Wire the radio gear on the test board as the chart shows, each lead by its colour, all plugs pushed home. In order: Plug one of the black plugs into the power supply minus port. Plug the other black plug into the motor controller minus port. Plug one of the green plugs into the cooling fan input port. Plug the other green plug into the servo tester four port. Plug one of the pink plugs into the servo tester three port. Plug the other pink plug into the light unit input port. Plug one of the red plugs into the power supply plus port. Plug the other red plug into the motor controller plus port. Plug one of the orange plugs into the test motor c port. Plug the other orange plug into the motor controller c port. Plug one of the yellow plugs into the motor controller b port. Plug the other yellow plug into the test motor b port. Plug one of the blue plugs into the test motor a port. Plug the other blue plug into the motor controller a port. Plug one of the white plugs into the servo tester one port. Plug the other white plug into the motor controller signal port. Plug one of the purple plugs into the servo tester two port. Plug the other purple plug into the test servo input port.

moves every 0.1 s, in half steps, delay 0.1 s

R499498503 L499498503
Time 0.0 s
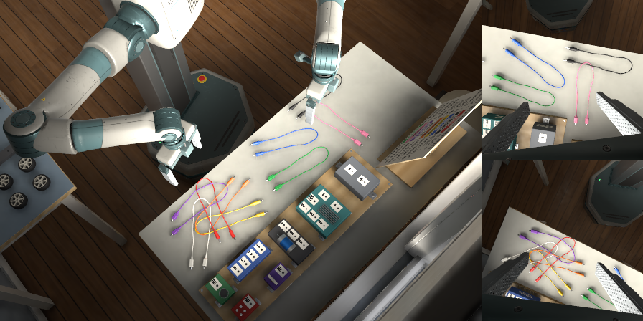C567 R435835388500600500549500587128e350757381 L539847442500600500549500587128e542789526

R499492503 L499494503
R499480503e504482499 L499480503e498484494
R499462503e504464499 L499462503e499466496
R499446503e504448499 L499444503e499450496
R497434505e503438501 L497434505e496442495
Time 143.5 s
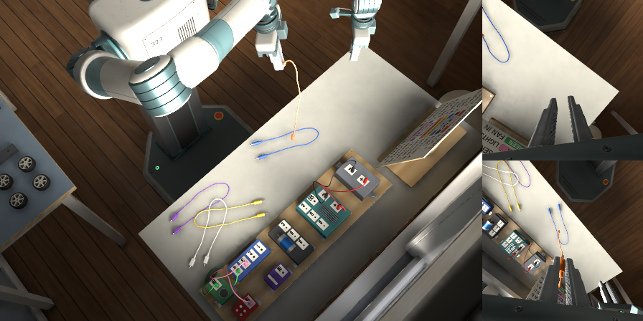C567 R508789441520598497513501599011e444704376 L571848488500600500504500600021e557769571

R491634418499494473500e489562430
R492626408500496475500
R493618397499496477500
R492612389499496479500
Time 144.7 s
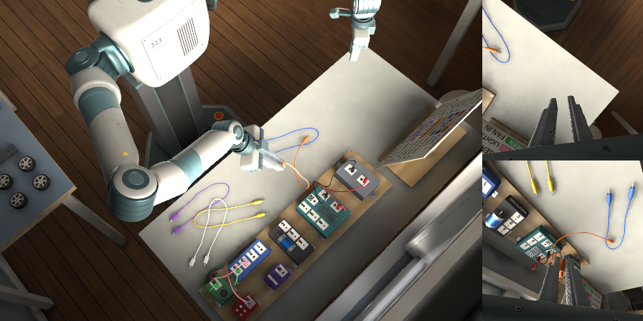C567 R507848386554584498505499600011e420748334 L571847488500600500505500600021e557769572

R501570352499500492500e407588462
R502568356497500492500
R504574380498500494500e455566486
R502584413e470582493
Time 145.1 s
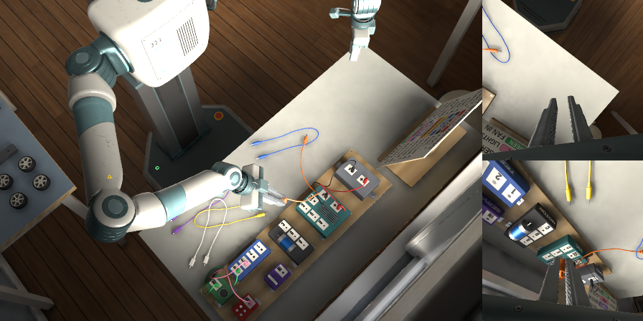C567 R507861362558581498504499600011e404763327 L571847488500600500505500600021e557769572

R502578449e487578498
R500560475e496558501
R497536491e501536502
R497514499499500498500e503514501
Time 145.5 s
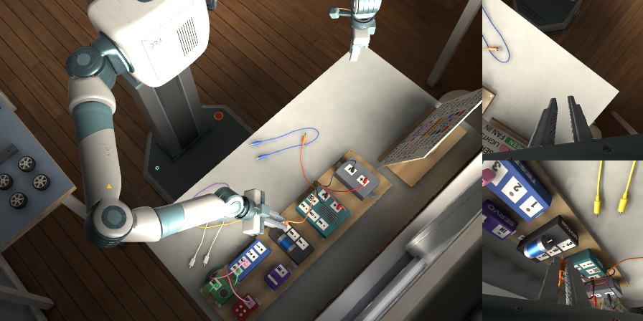C567 R508874350559581498504500600011e400775326 L571848488500600500505500600021e556769572

hold
hold
hold
R498500501
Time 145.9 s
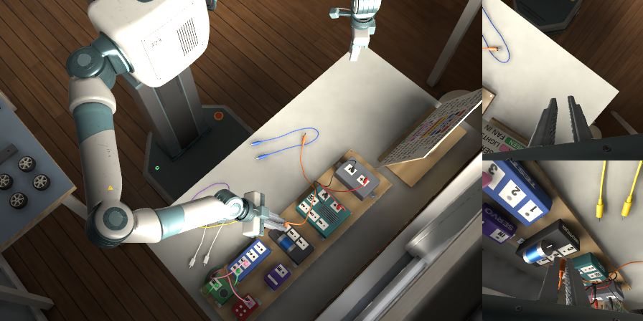C567 R508876350559580498504500600011e400777326 L571847488500600500505500600021e556769572

R498504501
R499508503
R501510504
R501510502
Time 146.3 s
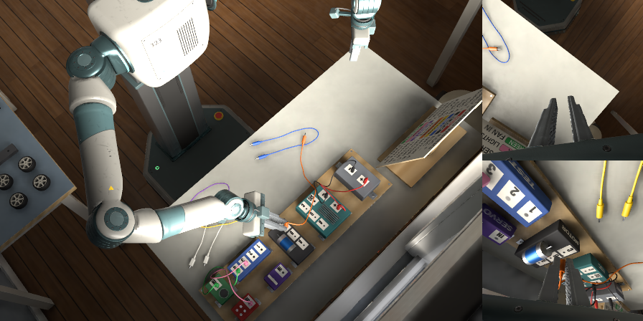C567 R508877350559580498504500600011e400777326 L571847488500600500505500600021e556769572

R499512503
R496512501
R496514501
R496514501
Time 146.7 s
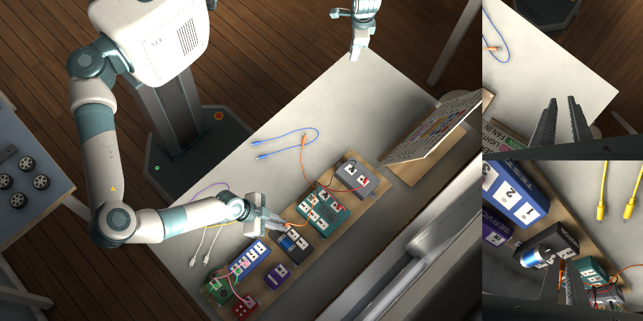C567 R508879350560580498504500600011e401779327 L571847488500600500505500600021e556769572

R498518501
R500518500
R500518500
R498518501
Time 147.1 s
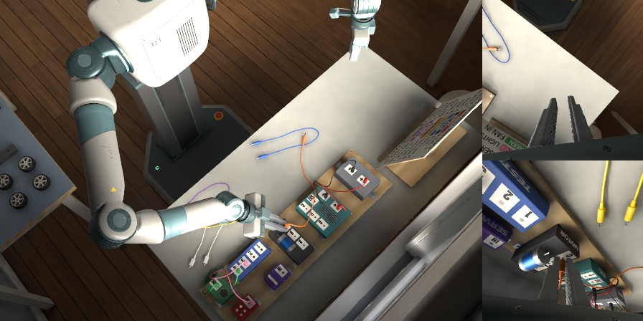C567 R508881350560580498504500600011e401781327 L571847488500600500505500600021e557769572

R496522499
R496526499
R496530499
R499500498500500500500
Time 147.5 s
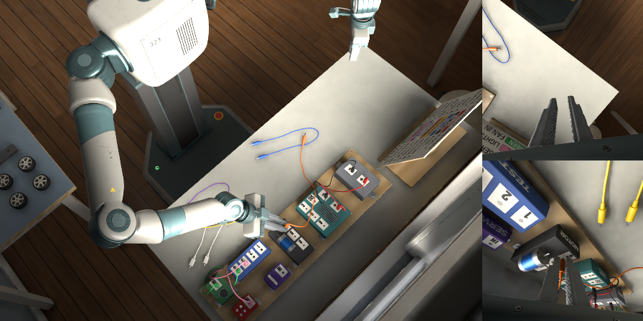C567 R509882350561579498504500600011e400783327 L570847488500600500505500600021e557769571

R497492499501500502500
hold
hold
R498492501
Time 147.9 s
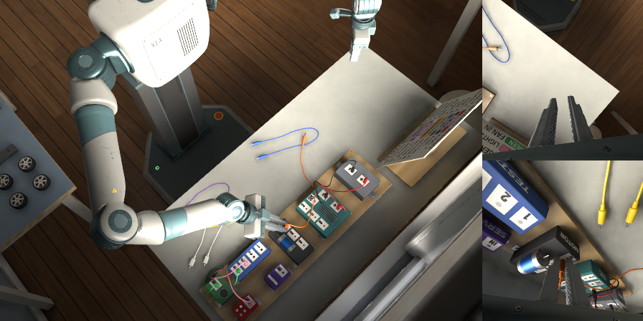C567 R509883350560580498504499600011e401782327 L571848488500600500505500600021e557770572

hold
hold
R496492501500502500500
hold
hold
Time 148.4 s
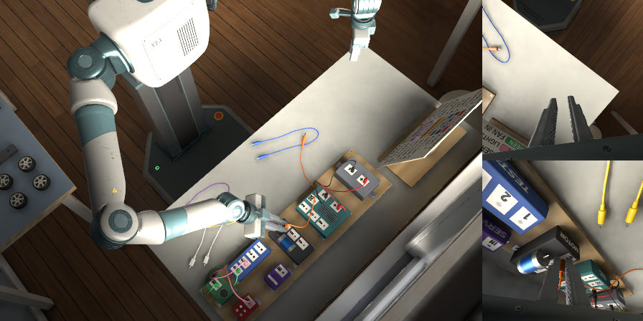C567 R509883350560580498504499600011e401782327 L571847488500600500505500600021e556769572

hold
R496498501
hold
hold
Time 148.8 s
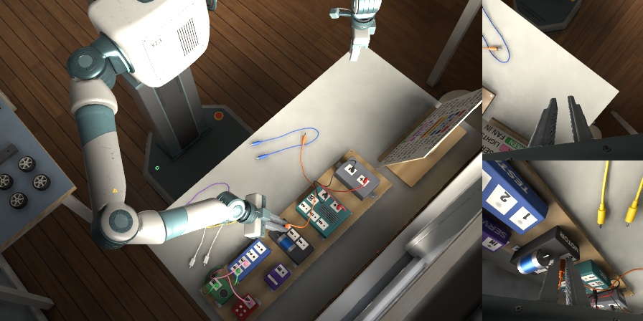C567 R509883350559580497505500600011e401782327 L571847488500600500505500600021e556769572

R496498501500500500500
R498498501
hold
hold
hold
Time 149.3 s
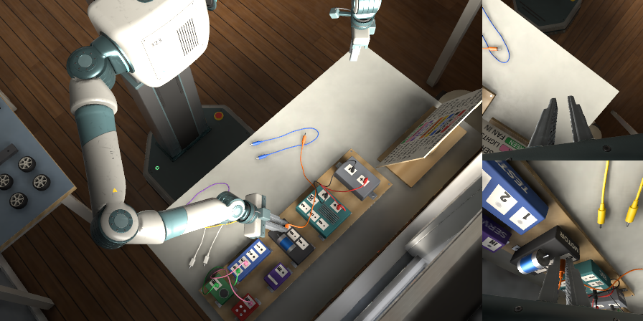C567 R509883350559580497505500600011e401782327 L571847488500600500505500600021e556769572

R498498501499500498510
hold
hold
hold
hold
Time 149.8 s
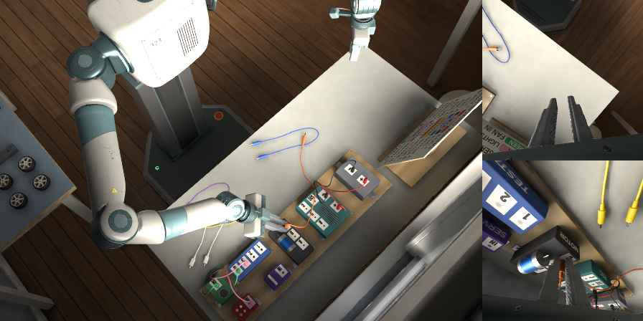C567 R509883350560580497505500600011e401783327 L571847488500600500505500600021e556769572

hold
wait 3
R494496500
R487482500
R477462501
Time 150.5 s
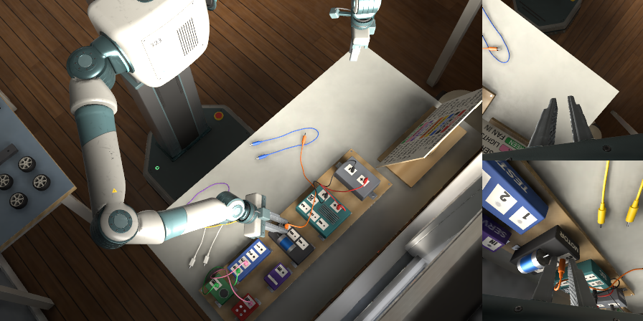C567 R509883350560580497505500600021e401783327 L571847488500600500505500600021e556769572

R460434501501500502500
R448414507501502504500
R458412525501516516500
R474426547504532530512
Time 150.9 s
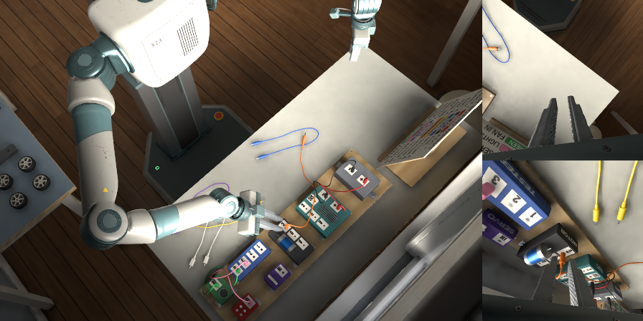C567 R504873350559580497506500600021e395776325 L571847488500600500505500600021e556769572

R496446563508546544500e619420527
R511462570512552549500e647426541
R520474571515556550500
R523478575519556549500
